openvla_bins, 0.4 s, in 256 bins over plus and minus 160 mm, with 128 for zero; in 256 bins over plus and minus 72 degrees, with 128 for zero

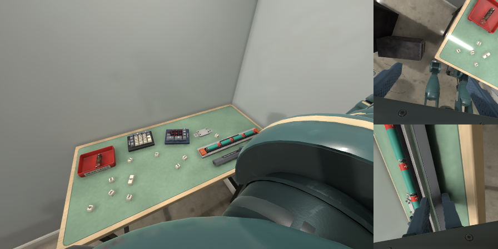R 246 117 597, -32 3 95, 28 96 6, 22. L -401 84 194, 0 75 66, 77 -42 48, 110. Base. Head -39 41. Camera 1307, 0 -75 -66

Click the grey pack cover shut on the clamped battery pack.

131 124 116 125 129 127 101 128 128 128 128 128 128 255 128 128 128 128 128
